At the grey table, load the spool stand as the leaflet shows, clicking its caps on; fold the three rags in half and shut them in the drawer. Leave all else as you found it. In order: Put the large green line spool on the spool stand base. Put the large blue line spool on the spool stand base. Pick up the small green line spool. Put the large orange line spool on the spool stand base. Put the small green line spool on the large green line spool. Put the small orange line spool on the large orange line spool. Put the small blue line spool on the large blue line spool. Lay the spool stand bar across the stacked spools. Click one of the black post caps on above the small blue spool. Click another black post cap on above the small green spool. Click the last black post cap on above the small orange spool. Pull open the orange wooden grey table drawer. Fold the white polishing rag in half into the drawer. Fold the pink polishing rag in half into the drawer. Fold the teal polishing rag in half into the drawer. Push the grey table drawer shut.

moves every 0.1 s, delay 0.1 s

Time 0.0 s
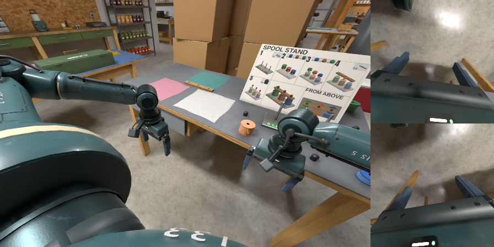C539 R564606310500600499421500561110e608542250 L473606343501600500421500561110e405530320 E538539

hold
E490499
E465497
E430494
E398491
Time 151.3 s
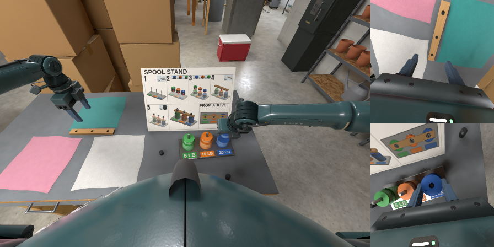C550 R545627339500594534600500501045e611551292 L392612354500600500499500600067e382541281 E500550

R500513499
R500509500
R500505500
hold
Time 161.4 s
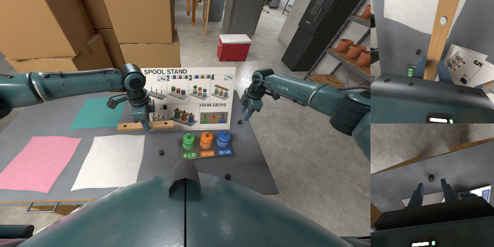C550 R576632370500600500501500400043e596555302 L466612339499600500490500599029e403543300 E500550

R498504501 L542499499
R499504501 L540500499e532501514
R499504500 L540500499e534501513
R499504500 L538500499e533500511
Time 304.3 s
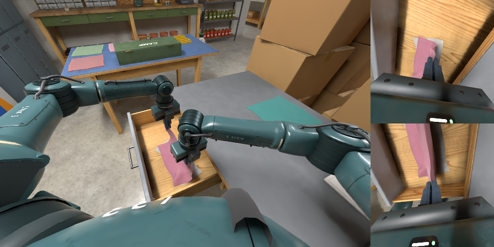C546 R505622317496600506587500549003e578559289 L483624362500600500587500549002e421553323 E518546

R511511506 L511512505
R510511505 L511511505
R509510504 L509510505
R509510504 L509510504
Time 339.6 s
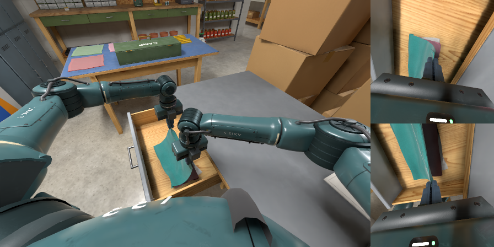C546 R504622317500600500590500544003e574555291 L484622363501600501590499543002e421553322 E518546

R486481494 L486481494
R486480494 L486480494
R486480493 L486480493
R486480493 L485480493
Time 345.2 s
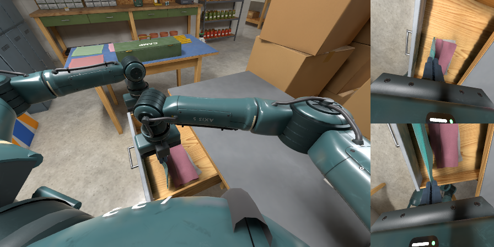C546 R484604307500600500590500544003e559547294 L463604353500600500590499543002e401545312 E518546

R515508506 L514508506
R516507507 L515507507e514501510
R516505507 L516506507e516500511
R516505507 L516504508
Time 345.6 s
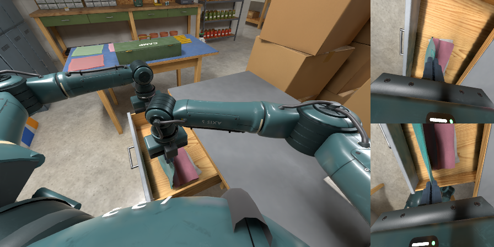C546 R489607310500600500590500544003e563548293 L468607355500600500590500543002e405546315 E518546

R516506506 L516505507
R515506506 L515505507
R513506506 L513506506
R512506506 L512507505
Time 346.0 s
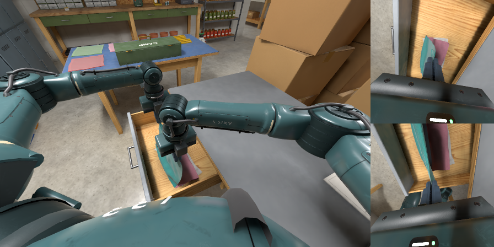C546 R496609313500600500590500544003e569549293 L475609359500600500590499543002e412547319 E518546

R511507505 L511507505
R510506504 L509507504
R506504502 L505504503
hold
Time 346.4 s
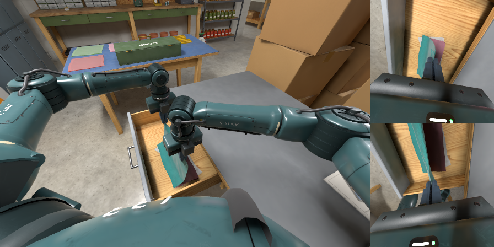C546 R501612315500600500590500544003e572550292 L479612360500600500590500543002e416549321 E518546

hold
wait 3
L500500500
hold
hold
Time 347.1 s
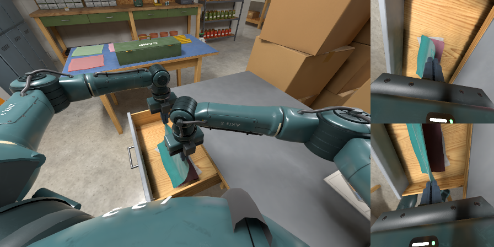C546 R501612315500600500590500544003e572550292 L480612360500600500590499543002e416549321 E518546

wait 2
R504504502 L504504502
R507508503 L507508504
R510511504 L509511505
R510511504 L509511505
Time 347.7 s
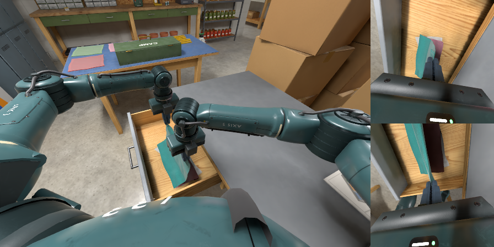C546 R502614315500600500590500544003e573551292 L482614361500600500590499543002e417550322 E518546

R509512505 L510512504
R509513505 L510513505
R510514505 L510514505
R512515504 L510515505
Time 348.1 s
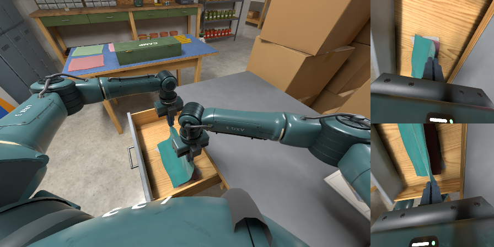C546 R507620318500600500590500544003e576553290 L486620364500600500590499543002e423553324 E518546

R512516504 L511516505
R511517505 L511517505
R508518504 L508518504
R504519501 L504519502
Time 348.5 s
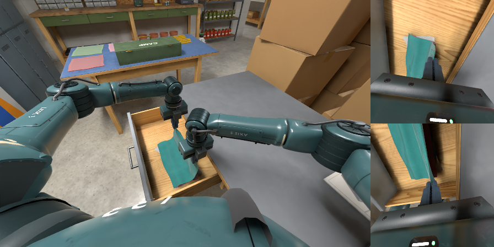C546 R511626320500600500590500544003e578556289 L490626365500600500590500543002e428555324 E518546

R500519499 L500519500
R496519498 L496519499
R491516496 L490516496
R487512494 L485512494500499500500e488499497
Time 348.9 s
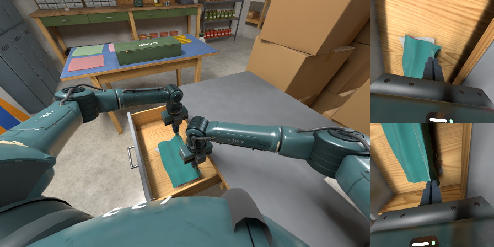C546 R510635319500600500590500544003e576561288 L489635365500600500590500543002e429560323 E518546

R484510492500499500500 L483510492e485499496
R483510492 L482510492500499500500
R484510492500499500500 L483510492
R486510493500499500500 L484510492500499500500
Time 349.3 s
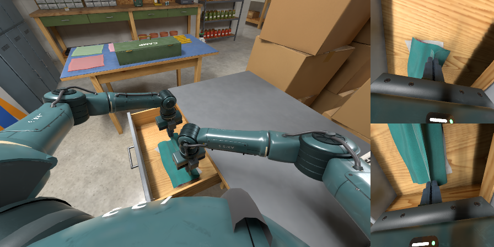C546 R504638316500600500590500544003e572563289 L482638362500600500590499544002e424560322 E518546

R487511493 L486511494
R488512494 L487512495
R488513495 L487513495
R489514496 L489514496
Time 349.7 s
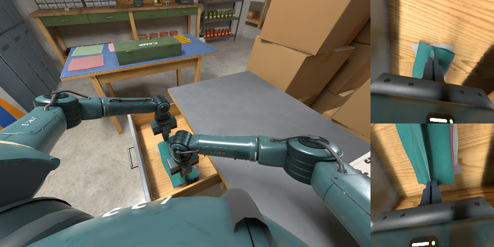C546 R499643313500600500589500545003e567566288 L477643359500600500590500544002e419561320 E518546

R493514497 L493514498
R497514498 L497514499
R501514500 L501514500
R502513500 L502514501
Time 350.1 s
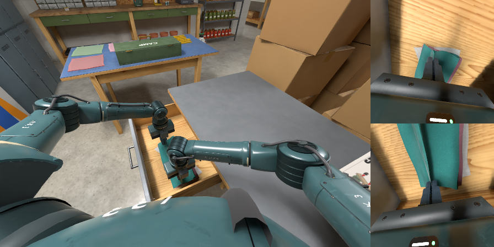C546 R496648313500600500589500545003e563569288 L474649358500600500590500544002e418563318 E518546

R502508501
L501503501
hold
hold
hold
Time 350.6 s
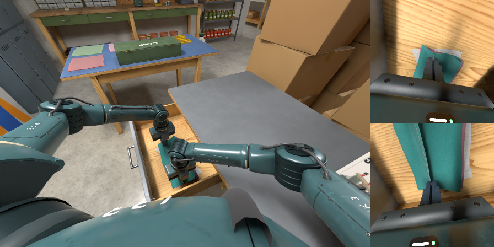C546 R497651313500600500589500545003e563571287 L475652358500600500590500544002e419565318 E518546

hold
R499502499500500500510 L499502500500500500510
R498504499 L497503499
R497504499 L496503498
R497501499500500500506 L496502498500500500506
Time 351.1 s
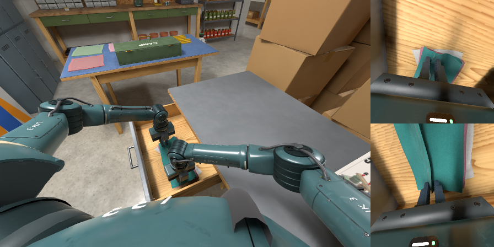C546 R496652313500600500589500545013e562571287 L474652358500600500590499544012e419565318 E518546

R496500498 L497502498
R496500498500500500507 L497501497500500500507
R496500498 L496501497
R496500498500500500507 L495502498499500500507
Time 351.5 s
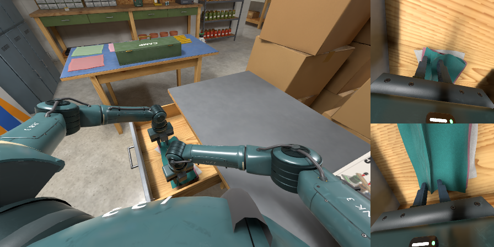C546 R495652312500600500589500545025e561572287 L473652357501600501590499544025e418565317 E518546

R496500498 L496501498
R497500498 L497501498
R498500499 L498501498500500501500
hold
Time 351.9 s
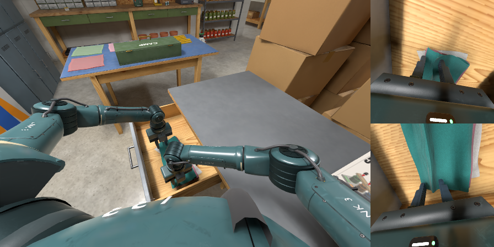C546 R493652311500600500589500545033e560572287 L471652357501600500590499544032e416565317 E518546

hold
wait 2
R500493500 L501493500
R500485501 L502485501
R501480501 L502479501
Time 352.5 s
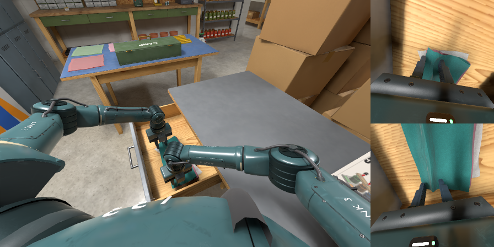C546 R493651311500600500589500545033e560570287 L471651356500600500590500544032e415564317 E518546

R501479500 L501478500
R500478500 L501477500
R500477500 L501477500e496487502
R501476500 L500477501
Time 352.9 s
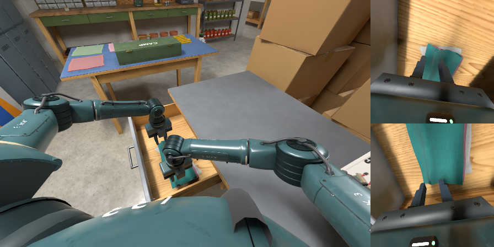C546 R493643311500600500589500545033e562567288 L472643357500600500590500544032e414561317 E518546

R502476501 L499477500500500500497
R501475501 L498476498500501498500
R501475500500500500506 L495474497501502497496
R504474499 L489473495502502496500
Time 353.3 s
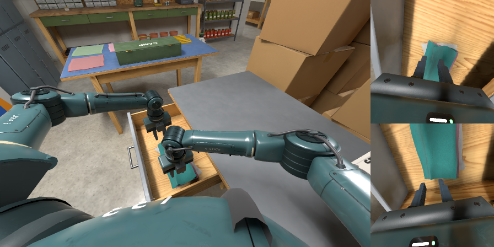C546 R494633311500600500589500545033e564562290 L472633357501600501590499544029e411556317 E518546

R507473498499500500510 L484474492502502496497
R511473497 L480478489502503496500
R513473495500500500504 L478484488501503496494
R516474494 L478492487502502494500
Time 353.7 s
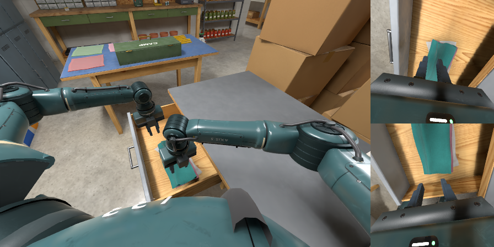C546 R497621310500600500589500545047e571555291 L465622353508600504591492540018e398550309 E518546

R517475493500500500504 L478497487503501492495
R518477493 L476500486504500491500
R518480493499500500503 L475501485504500490496
R518482493 L475502484503500490500
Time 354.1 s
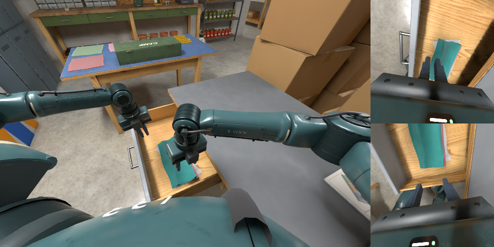C546 R504610308499600500589500545054e579550290 L455620347519598508590479538007e386547296 E518546

R519483492500500500503 L476503484503500491494
R520484492 L478503486504500491500
R520485491500500499503 L480503486504500491500
R520487491 L483506487503500491500
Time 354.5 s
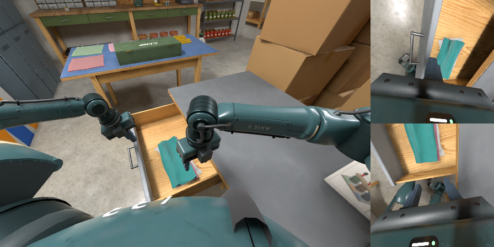C546 R511604305499600500589501545057e585547289 L446621342530594513587467537000e379543285 E518546

R520488491 L486510488503500491500
R521489491 L488516490503500492500
R521491490500500500504 L491519491503500493500
R520492491 L496520494502500495500
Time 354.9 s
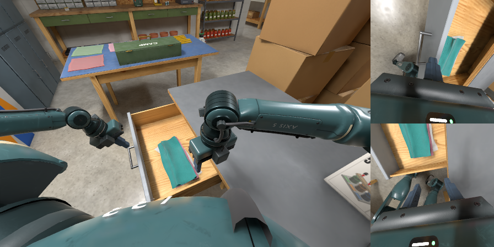C546 R520599301500600500589500545060e594544285 L440625337542589518582455535000e376539276 E518546

R519493491 L500520497501500497500
R518494491 L505519500
R516495492 L506517501
R511497495499500500500 L505510501
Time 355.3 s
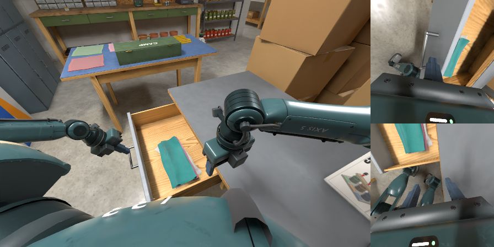C546 R529596297500600501589500545064e603542280 L440634335546587519580450534000e377541279 E518546

R504499498499500500503
hold
hold
hold
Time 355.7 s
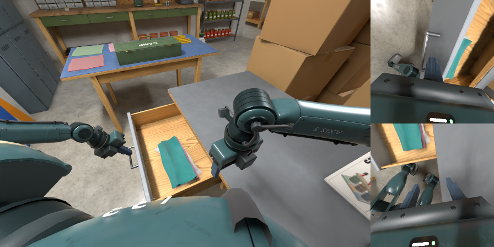C546 R530595296500600500589500545067e604542279 L441636335546587519580450534000e377542280 E518546

hold
L504501503
L509501505501500499500
L513501506501500498500
L514500506501500498500
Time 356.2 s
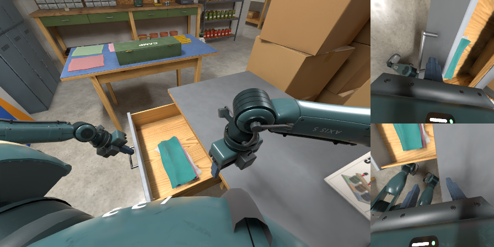C546 R530595296500600500589500545067e604542279 L443636336547586520579449534000e377542281 E518546

L515500506501500498500
L518500508502500497500
L521500509502500497500
L521500509502501496500
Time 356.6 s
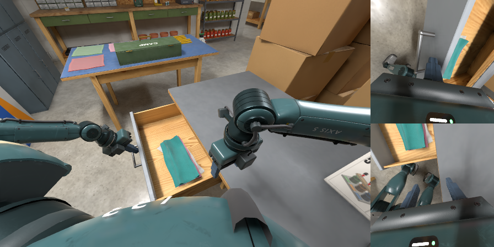C546 R530595296500600500589500545067e604542279 L448636339549585521578447534000e379544284 E518546

L522500509502501496500
L522500510502500496500
L524500510502500496500
L524499510502501496500
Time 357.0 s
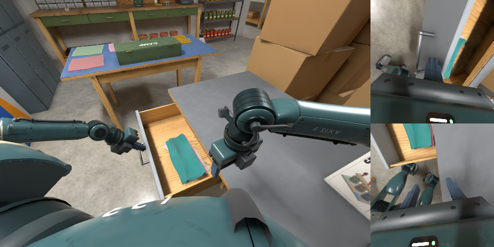C546 R530595296500600500589500545067e604542279 L456636342552582523575443532000e381547288 E518546

L524499510502501495500e509506514
L524499510502500495500
L525499510502500494500
L526499510503500494500
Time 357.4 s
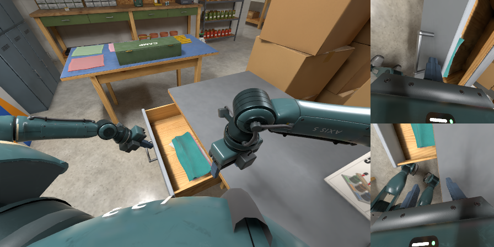C546 R530595296500600500589500545067e604542279 L464636345556579524572438531000e384550292 E518546

L526499511503501493500
L527499511503501493500
L526499510503500493500
L526499510503500494500
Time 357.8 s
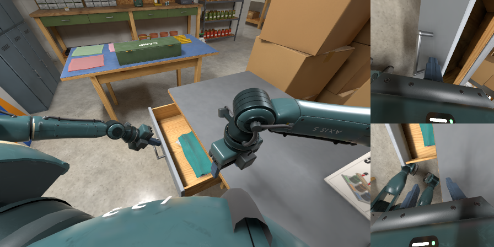C546 R530595296500600500589500545067e604542279 L472636349563573527567432529000e388553296 E518546

L526498510503501494500
L526498510503501493500
L526498510503500493500
L526498509503500494500
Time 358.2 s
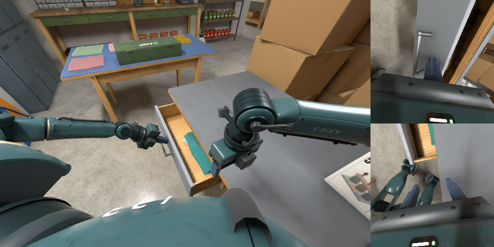C546 R530595296500600500589500545067e604542279 L481636353568567529561426527000e392558300 E518546

L526498509503501494500
L525498509502501495500
L524498508502501496500
L524497508502500496500
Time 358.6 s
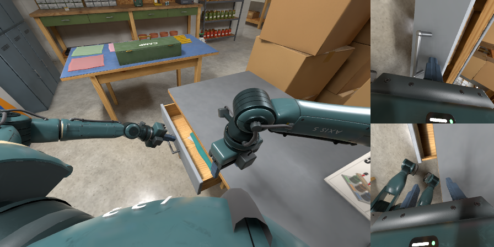C546 R530595296500600500589500545067e604542279 L490637357572562531557421524000e397563304 E518546

L523497508502501496500
L523497507502501496500
L522497507502501496500
L521497506502501496500
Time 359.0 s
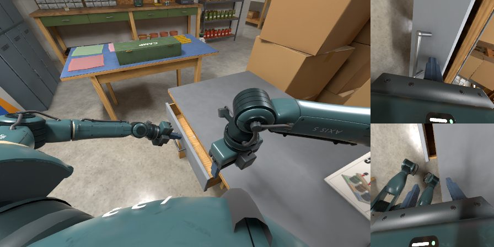C546 R530595296500600500589500545067e604542279 L496637359574558532554419523000e401566306 E518546

L521497506502501496500
L520497506501500496500
L519497505501500497500
L517497504501501497500
